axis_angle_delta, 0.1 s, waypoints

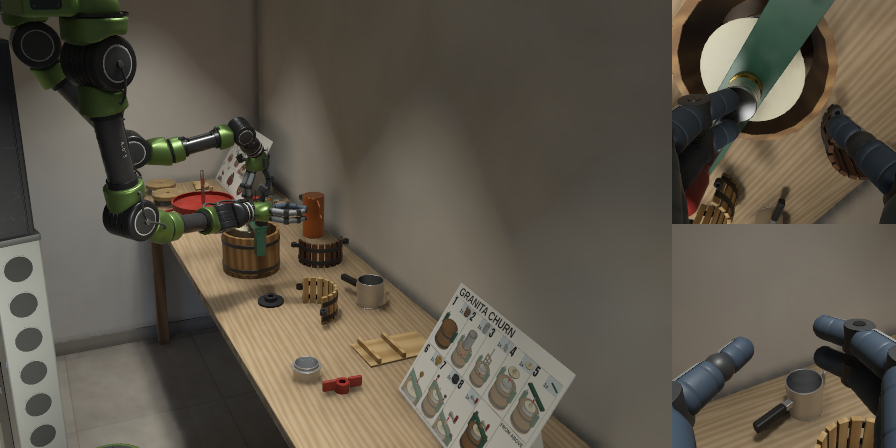R 660 -175 1085, 78 -62 0, -62 -78 0, 40, tips 0 -29 146, 12 28 146, -12 28 146. L 702 128 1049, -1 0 -100, 97 24 -1, 60, tips 0 39 146, 12 -38 148, -12 -38 148. Base. Camera -483 -1742 1753, 59 73 -34, 78 -63 2

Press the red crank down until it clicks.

right position: 0.0 -0.1 0.1; rotation: -0.08 -0.21 0.97 0.6; thumb: 0.0 0.0 0.0; index: 0.0 0.0 0.0; middle: 0.0 0.0 0.0
left position: 0.0 0.1 1.2; rotation: -0.48 -0.77 -0.43 0.5; gripper: 5.9; thumb: 0.0 0.0 0.0; index: 0.0 0.2 -0.1; middle: 0.0 0.2 -0.1
base: 0.0 0.0 0.0
